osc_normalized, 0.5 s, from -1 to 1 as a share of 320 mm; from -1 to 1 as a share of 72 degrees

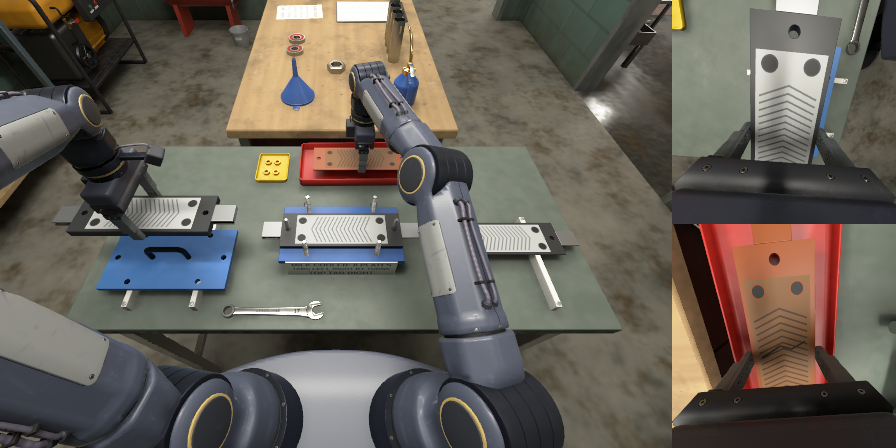R 685 -68 866, 1 0 -100, -100 -1 -1, 87. L 399 374 978, 0 0 -100, -100 0 0, 88. Base. Head 0 55. Camera 46 2 1452, 57 0 -82, 0 -100 0

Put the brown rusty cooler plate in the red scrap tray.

[0.000, -0.002, -0.081, -0.007, 0.005, 0.000, -0.78, 0.000, 0.000, 0.000, 0.000, 0.000, 0.000, -0.41, 0.000, 0.000, 0.000, 0.000, 0.000]
